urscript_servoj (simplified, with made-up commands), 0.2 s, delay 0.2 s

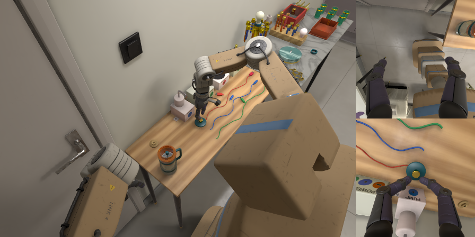R joints 112 42 -126 90 -67 14 41, 430 -373 69, 0 0 -100, -9 100 0, 17, tips 0 -17 146, 0 16 146. L joints 143 19 -117 104 -70 44 -99, 366 183 277, 0 0 -100, 0 -100 0, 126, tips 0 75 146, 0 -74 147. Torso joints 430. Base. Camera 80 269 985, 37 -49 -79, -83 -56 -5
right: servoj([1.9496, 0.7339, -2.2074, 1.5690, -1.1627, 0.2397, 0.7132])
right: rq_move(221)
right: set_thumb([0.000, -0.017, 0.146])
right: set_index([0.000, 0.016, 0.146])
left: servoj([2.4924, 0.3309, -2.0417, 1.8182, -1.2286, 0.7599, -1.7214])
left: rq_move(0)
left: set_thumb([0.000, 0.075, 0.146])
left: set_index([0.000, -0.074, 0.147])
set_torso([0.430])
set_base([0.000, 0.000, 0.0000])

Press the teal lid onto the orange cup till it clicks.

right: servoj([1.9485, 0.7286, -2.2047, 1.5678, -1.1636, 0.2406, 0.7175])
set_base([0.000, 0.000, 0.0002])
